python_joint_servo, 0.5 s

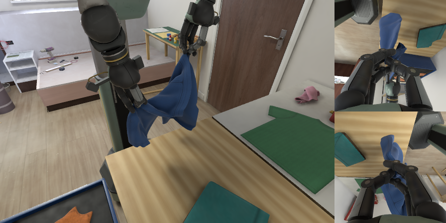R joints 109 43 -124 111 -52 11 -23, 503 -168 295, 1 25 -97, -100 1 -1, 0, tips 0 2 141, 23 -6 142, 0 18 149, -23 -4 142. L joints 109 38 -104 118 -61 15 -7, 470 60 400, 1 -34 -94, 100 -1 1, 0, tips 0 -2 140, 23 3 141, 0 -17 149, -23 3 142. Torso joints 921. Base. Camera 910 -364 594, -65 48 -59, 60 80 0
right.servo_j([1.899, 0.753, -2.157, 1.933, -0.914, 0.190, -0.398])
right.gripper.move(0.000)
right.move_thumb(0.000, 0.002, 0.141)
right.move_index(0.023, -0.006, 0.142)
right.move_middle(0.000, 0.018, 0.149)
right.move_ring(-0.023, -0.004, 0.142)
left.servo_j([1.904, 0.671, -1.809, 2.055, -1.068, 0.262, -0.125])
left.gripper.move(0.000)
left.move_thumb(0.000, -0.002, 0.140)
left.move_index(0.023, 0.003, 0.141)
left.move_middle(0.000, -0.017, 0.149)
left.move_ring(-0.023, 0.003, 0.142)
torso.move(0.921)
base.move(0.000, 0.000, 0.000)

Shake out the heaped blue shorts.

right.servo_j([1.882, 0.755, -2.153, 1.932, -0.896, 0.184, -0.401])
right.gripper.move(0.015)
right.move_thumb(0.000, -0.021, 0.146)
right.move_index(0.023, 0.019, 0.148)
right.move_middle(0.000, 0.026, 0.147)
right.move_ring(-0.023, 0.025, 0.148)
left.servo_j([1.918, 0.652, -1.806, 2.048, -1.087, 0.270, -0.113])
left.move_thumb(0.000, -0.013, 0.134)
left.move_middle(0.000, 0.004, 0.141)
